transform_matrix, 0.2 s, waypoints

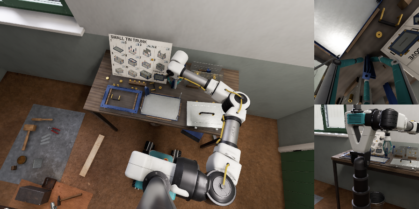R 592 53 55, 0 0 -100, 97 25 0, 26, tips 0 -18 200, 17 10 199, -17 10 199. Base. Camera 45 12 1049, 34 11 -93, 29 -96 0
matrix: -0.252 0.968 -0.002 0.592 0.968 0.252 0.000 0.053 0.000 -0.002 -1.000 0.055; gripper: 0.026; thumb: 0.000 -0.018 0.200; index: 0.017 0.010 0.199; middle: -0.017 0.010 0.199
base: 0.000 0.000 0.000

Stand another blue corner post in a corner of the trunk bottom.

matrix: -0.252 0.968 -0.001 0.592 0.968 0.252 0.000 0.053 0.000 -0.002 -1.000 0.056; gripper: 0.018; thumb: 0.000 -0.012 0.200; index: 0.013 0.008 0.199; middle: -0.013 0.008 0.199
